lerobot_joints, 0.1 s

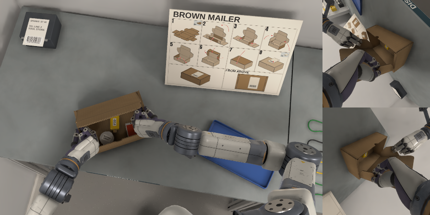R joints 25 36 -59 119 8 -45 -49, 511 -40 145, 90 -5 -43, -7 97 -25, 0, tips 16 40 125, 25 55 125, 6 52 125, -10 43 56, -22 42 51. L joints 4 47 -33 124 24 -36 -67, 502 168 146, 90 11 -42, 0 97 25, 0, tips 15 -38 124, 23 -53 126, 6 -50 125, -10 -43 56, -22 -42 51. Torso joints 841. Camera 129 4 1245, 32 -9 -94, -29 -96 -1
{"right_j1.pos": 25.3, "right_j2.pos": 36.0, "right_j3.pos": -59.5, "right_j4.pos": 118.9, "right_j5.pos": 8.1, "right_j6.pos": -45.3, "right_j7.pos": -48.9, "right_grip.pos": 0, "right_thumb_x.pos": 16.4, "right_thumb_y.pos": 40.0, "right_thumb_z.pos": 124.7, "right_index_x.pos": 24.6, "right_index_y.pos": 54.8, "right_index_z.pos": 125.5, "right_middle_x.pos": 5.8, "right_middle_y.pos": 52.5, "right_middle_z.pos": 125.0, "right_ring_x.pos": -10.2, "right_ring_y.pos": 42.8, "right_ring_z.pos": 56.1, "right_little_x.pos": -21.8, "right_little_y.pos": 41.5, "right_little_z.pos": 51.2, "left_j1.pos": 4.0, "left_j2.pos": 47.3, "left_j3.pos": -33.4, "left_j4.pos": 124.0, "left_j5.pos": 23.7, "left_j6.pos": -36.3, "left_j7.pos": -66.8, "left_grip.pos": 0, "left_thumb_x.pos": 14.6, "left_thumb_y.pos": -37.6, "left_thumb_z.pos": 124.2, "left_index_x.pos": 23.5, "left_index_y.pos": -52.9, "left_index_z.pos": 126.0, "left_middle_x.pos": 6.0, "left_middle_y.pos": -50.1, "left_middle_z.pos": 125.3, "left_ring_x.pos": -10.0, "left_ring_y.pos": -43.1, "left_ring_z.pos": 55.7, "left_little_x.pos": -22.2, "left_little_y.pos": -42.1, "left_little_z.pos": 50.7, "t1.pos": 840.6}

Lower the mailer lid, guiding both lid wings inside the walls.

{"right_j1.pos": 25.4, "right_j2.pos": 35.9, "right_j3.pos": -59.5, "right_j4.pos": 118.8, "right_j5.pos": 8.1, "right_j6.pos": -45.3, "right_j7.pos": -49.0, "right_grip.pos": 0, "right_thumb_x.pos": 16.4, "right_thumb_y.pos": 41.5, "right_thumb_z.pos": 124.3, "right_index_x.pos": 24.1, "right_index_y.pos": 54.3, "right_index_z.pos": 125.5, "right_middle_x.pos": 5.8, "right_middle_y.pos": 52.4, "right_middle_z.pos": 124.9, "right_ring_x.pos": -10.6, "right_ring_y.pos": 42.4, "right_ring_z.pos": 55.6, "right_little_x.pos": -21.2, "right_little_y.pos": 41.0, "right_little_z.pos": 51.6, "left_j1.pos": 4.0, "left_j2.pos": 47.2, "left_j3.pos": -33.4, "left_j4.pos": 124.0, "left_j5.pos": 23.5, "left_j6.pos": -36.4, "left_j7.pos": -66.8, "left_grip.pos": 0, "left_thumb_x.pos": 14.1, "left_thumb_y.pos": -39.1, "left_thumb_z.pos": 123.7, "left_index_x.pos": 23.5, "left_index_y.pos": -52.4, "left_index_z.pos": 125.5, "left_middle_x.pos": 6.0, "left_middle_y.pos": -50.1, "left_middle_z.pos": 125.3, "left_ring_x.pos": -10.3, "left_ring_y.pos": -42.4, "left_ring_z.pos": 55.8, "left_little_x.pos": -21.6, "left_little_y.pos": -41.7, "left_little_z.pos": 50.7, "t1.pos": 840.6}
